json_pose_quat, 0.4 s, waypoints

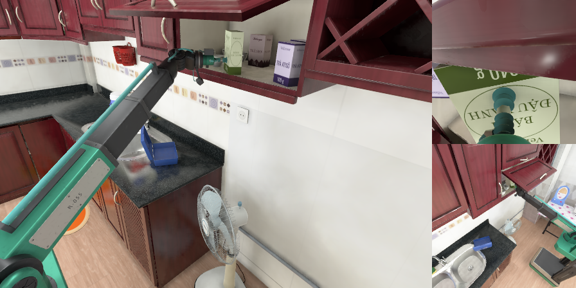R 876 148 1549, 83 -56 0, 56 83 0, 0. Camera 159 -557 1705, 61 64 -47, 73 -68 3
{"arm": {"position": [0.876, 0.148, 1.549], "rotation": [0.675, 0.207, 0.677, -0.210], "gripper": 0.000}}

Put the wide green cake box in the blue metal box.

{"arm": {"position": [0.867, 0.147, 1.571], "rotation": [0.675, 0.208, 0.677, -0.209]}}
